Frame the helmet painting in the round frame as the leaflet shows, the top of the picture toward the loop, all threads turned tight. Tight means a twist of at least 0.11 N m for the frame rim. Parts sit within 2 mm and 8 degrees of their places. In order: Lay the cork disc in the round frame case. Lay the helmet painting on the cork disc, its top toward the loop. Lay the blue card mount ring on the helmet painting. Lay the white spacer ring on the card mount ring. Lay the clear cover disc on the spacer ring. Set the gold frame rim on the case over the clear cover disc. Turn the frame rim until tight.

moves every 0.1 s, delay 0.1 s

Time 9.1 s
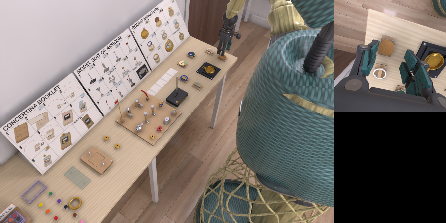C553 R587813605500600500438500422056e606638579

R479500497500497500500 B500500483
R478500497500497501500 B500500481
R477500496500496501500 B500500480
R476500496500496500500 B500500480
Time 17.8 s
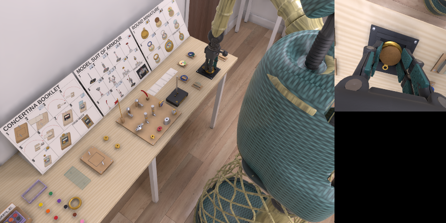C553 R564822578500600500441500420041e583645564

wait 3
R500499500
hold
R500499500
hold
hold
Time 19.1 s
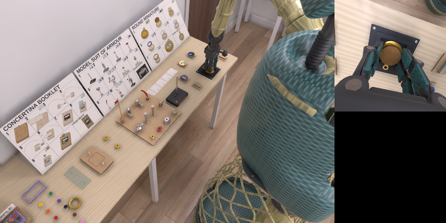C553 R564822578500600500441500420041e583646564

hold
R500501500
hold
R500501499
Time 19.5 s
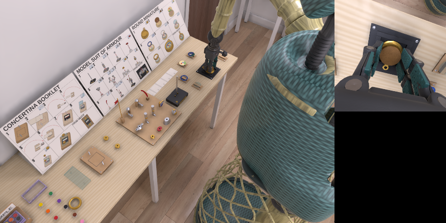C553 R564823578500600500441500420041e583647564

hold
R500500500
R500500500
hold
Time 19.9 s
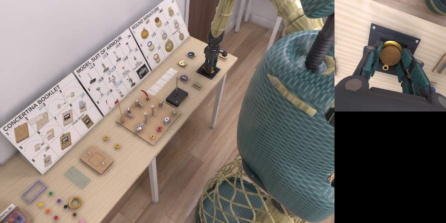C553 R564823578500600500441500420041e583647564

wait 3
R500499499
hold
R500499499
hold
hold
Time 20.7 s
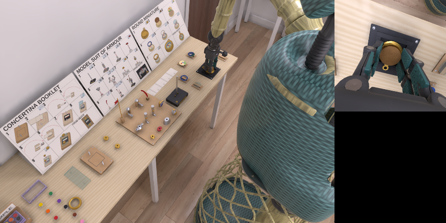C553 R564823578500600500441500420041e583646564

R500499500500500500510
R500499500500500500505
hold
hold
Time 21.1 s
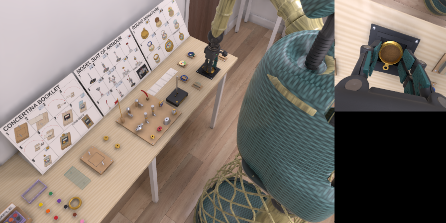C553 R564823578500600500441500420047e583646564

hold
hold
R494494502500499500509
R486489505500498500500
R472487509500494500500
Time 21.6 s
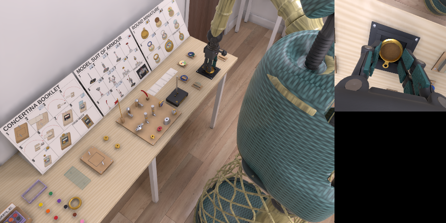C553 R561820579500600500442500419055e584645564

R460490513500491500500
R453493517500489500500
R452497517500487500500
R453500517500487500500
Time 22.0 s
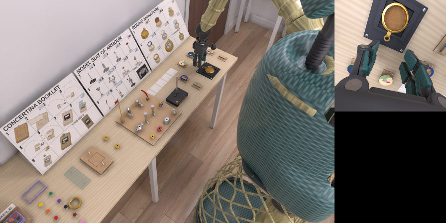C553 R542817586500600500456500410056e586648566

R457503515500488500500
R464504512501489501500e496522504
R471506509501490501500
R481507506
